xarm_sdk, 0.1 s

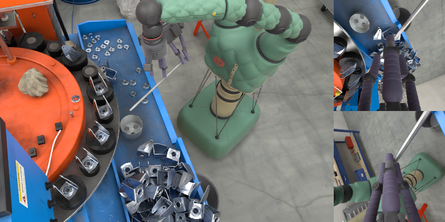R 510 -20 1090, -3 75 -66, 82 -36 -45, 13. L 635 -31 1115, -6 18 -98, -87 47 13, 40. Camera 1125 430 1940, -40 -33 -85, -71 70 6
right.set_servo_cartesian([509.6, -19.9, 1089.9, -145.8, -37.1, 44.1])
right.set_gripper_position(107)
left.set_servo_cartesian([635.0, -31.4, 1114.9, 172.3, 7.3, -119.4])
left.set_gripper_position(334)

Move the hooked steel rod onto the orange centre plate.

right.set_servo_cartesian([509.6, -20.0, 1090.2, -145.9, -37.2, 44.2])
right.set_gripper_position(2)
left.set_servo_cartesian([634.2, -28.6, 1102.5, 171.9, 6.7, -119.9])
